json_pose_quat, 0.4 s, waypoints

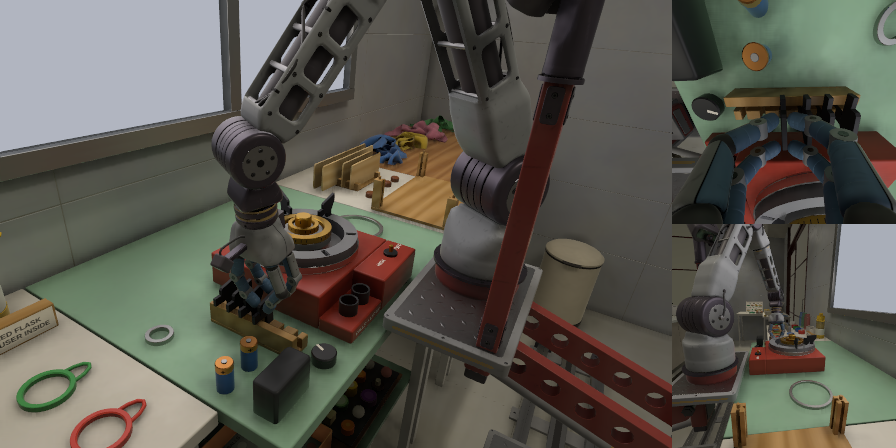R 555 329 73, 1 -18 -98, 100 2 1, 8, tips 18 -12 146, 18 12 146, -18 12 146, -18 -12 146. Base. Camera 182 788 486, 44 -79 -43, -85 -52 6
{"arm": {"position": [0.555, 0.329, 0.073], "rotation": [0.066, 0.696, 0.713, -0.058], "gripper": 0.008, "thumb": [0.018, -0.012, 0.146], "index": [0.018, 0.012, 0.146], "middle": [-0.018, 0.012, 0.146], "ring": [-0.018, -0.012, 0.146]}, "base": [0.000, 0.000, 0.000]}

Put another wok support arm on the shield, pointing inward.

{"arm": {"position": [0.555, 0.329, 0.072], "rotation": [0.062, 0.693, 0.716, -0.059], "gripper": 0.001, "thumb": [0.018, -0.008, 0.146], "index": [0.018, 0.007, 0.146], "middle": [-0.018, 0.010, 0.148], "ring": [-0.018, -0.009, 0.147]}, "base": [0.000, 0.001, 0.000]}
